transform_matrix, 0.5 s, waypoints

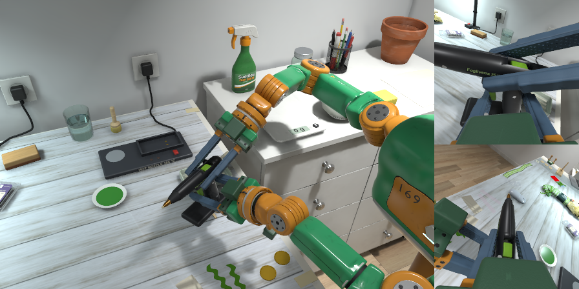R 448 -253 171, 80 23 -56, 47 -82 33, 31. L 432 -274 119, 34 -87 -37, -82 -46 34, 46. Camera 623 260 682, -30 -72 -62, -92 39 0
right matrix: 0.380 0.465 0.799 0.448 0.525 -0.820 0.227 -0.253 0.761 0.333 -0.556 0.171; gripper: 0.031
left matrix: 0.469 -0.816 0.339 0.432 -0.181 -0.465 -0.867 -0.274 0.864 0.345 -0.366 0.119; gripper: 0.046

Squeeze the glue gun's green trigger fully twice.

right matrix: 0.387 0.467 0.795 0.447 0.528 -0.819 0.224 -0.254 0.756 0.333 -0.564 0.170; gripper: 0.000
left matrix: 0.464 -0.817 0.343 0.428 -0.182 -0.466 -0.866 -0.275 0.867 0.340 -0.365 0.119; gripper: 0.032
